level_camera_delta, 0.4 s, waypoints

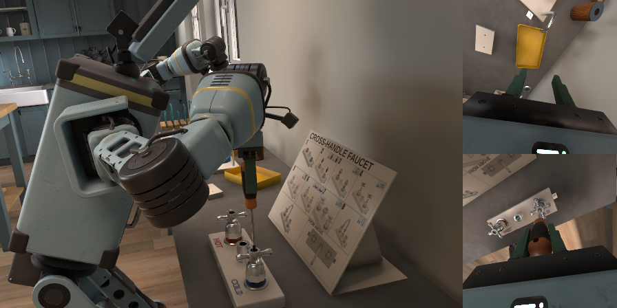R 17 304 787, -2 100 -1, 1 -1 -100, 33. L -11 255 1501, 27 95 14, 77 -30 57, 50. Base. Camera 570, -2 29 96, 100 7 0

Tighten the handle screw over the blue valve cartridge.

R500500499502393500467 L500500500
